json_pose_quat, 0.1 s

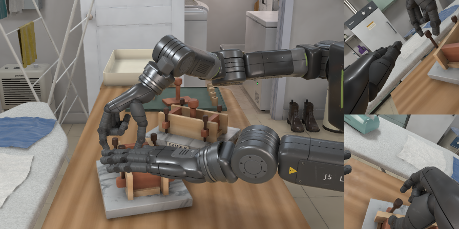R 711 41 138, 11 28 -96, 97 -22 5, 32, tips 15 15 124, 15 79 125, 6 43 74, -10 41 64, -22 40 58. L 680 196 109, 39 -29 -88, -70 52 -48, 29, tips 55 -104 74, 26 -141 101, 4 -155 100, -17 -145 97, -40 -123 85. Base. Camera 806 837 506, -23 -91 -35, -97 25 0
{"right": {"position": [0.711, 0.041, 0.138], "rotation": [0.075, -0.771, -0.619, -0.130], "gripper": 0.032, "thumb": [0.015, 0.015, 0.124], "index": [0.015, 0.079, 0.125], "middle": [0.006, 0.043, 0.074], "ring": [-0.010, 0.041, 0.064], "little": [-0.022, 0.040, 0.058]}, "left": {"position": [0.680, 0.196, 0.109], "rotation": [0.113, -0.434, 0.866, -0.223], "gripper": 0.029, "thumb": [0.055, -0.104, 0.074], "index": [0.026, -0.141, 0.101], "middle": [0.004, -0.155, 0.100], "ring": [-0.017, -0.145, 0.097], "little": [-0.040, -0.123, 0.085]}, "base": [0.000, 0.000, 0.000]}

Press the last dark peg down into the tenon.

{"right": {"position": [0.708, 0.033, 0.161], "rotation": [0.071, -0.772, -0.619, -0.126], "ring": [-0.010, 0.041, 0.066]}, "left": {"rotation": [0.114, -0.434, 0.866, -0.222], "gripper": 0.030, "index": [0.026, -0.143, 0.097], "middle": [0.004, -0.156, 0.100], "little": [-0.040, -0.122, 0.086]}}
